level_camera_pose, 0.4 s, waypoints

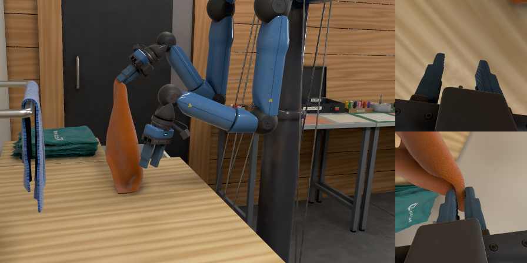R -273 215 1687, -70 65 -29, -27 -62 -74, 13. L -135 435 1369, -26 96 -4, 52 18 83, 45. Base. Camera 1384, 1 23 97, 100 -4 0
R432554672430565471473438426013 L466609592474596496552518583045 B500500500

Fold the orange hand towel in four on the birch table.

R430562685433569472465437430007 L462610598481598496560515579045
